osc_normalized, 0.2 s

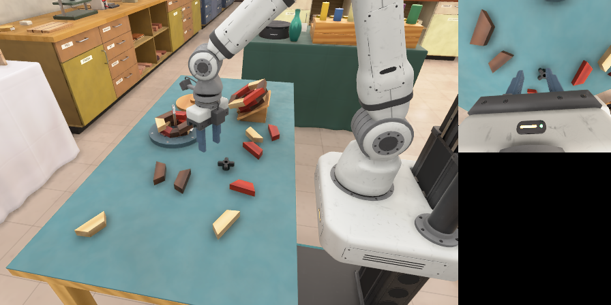R 487 28 89, 1 0 -100, -48 -88 0, 46. Base. Camera 313 629 513, 16 -79 -59, -98 -19 0

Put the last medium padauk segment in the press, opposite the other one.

[-0.242, 0.159, -0.063, 0.002, 0.005, 0.149, 0.17, 0.000, 0.000, 0.000]
